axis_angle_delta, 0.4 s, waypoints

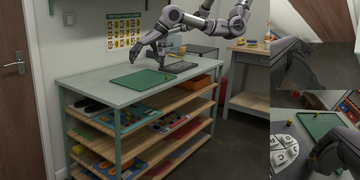R 377 -388 894, -2 4 -100, 26 96 3, 7, tips 14 34 125, 21 56 126, 5 56 125, -12 42 59, -28 39 54. L 593 424 1133, 0 0 -100, -100 0 0, 96, tips 15 12 123, 26 -105 124, 5 -106 125, -16 -106 122, -40 -102 103. Base. Camera 698 1483 1389, -5 -94 -35, -100 5 1

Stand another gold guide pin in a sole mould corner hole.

right position: 0.0 0.0 0.0; gripper: 2.0; thumb: 0.0 -0.5 0.0; index: 0.1 0.8 0.0; middle: 0.0 0.8 0.0; ring: 0.0 -0.1 0.3; little: 0.0 -0.1 0.2
left position: 0.0 0.0 0.0; thumb: 0.0 0.0 0.0
base: 0.0 0.0 0.0
